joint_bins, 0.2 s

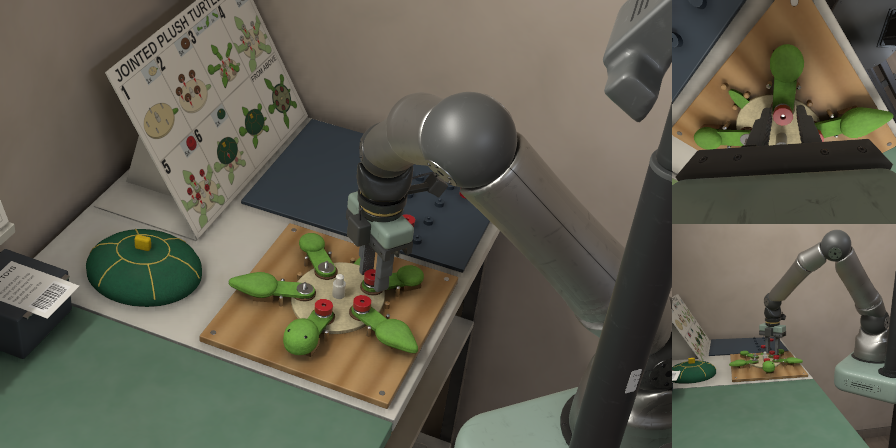R joints -75 41 -63 120 49 51 66, 427 185 36, 0 -1 -100, -99 -12 0, 33. Torso joints 454. Base. Camera -707 787 1104, 72 -34 -61, -38 -92 6

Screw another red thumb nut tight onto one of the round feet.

138 116 144 128 112 118 56 76 128 128 128 128
